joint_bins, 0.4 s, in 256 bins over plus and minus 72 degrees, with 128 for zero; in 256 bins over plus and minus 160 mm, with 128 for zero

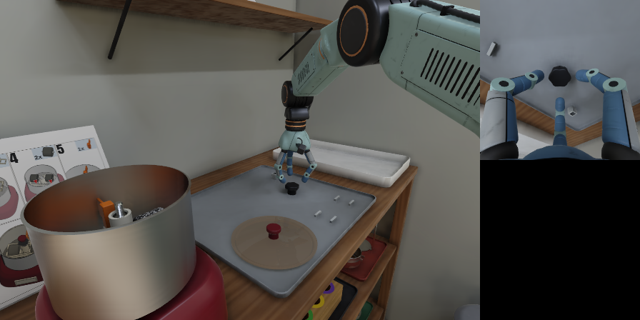R joints 45 54 57 7 63 -52, 450 -469 64, 1 0 -100, 100 7 1, 58, tips 0 -37 146, 32 18 146, -32 18 146. Torso joints 263. Base. Camera 166 258 385, 52 -79 -33, -84 -54 -2

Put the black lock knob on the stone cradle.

128 130 128 128 127 128 103 128 128 128 128 128 128 128 128 128 128 128 128 128
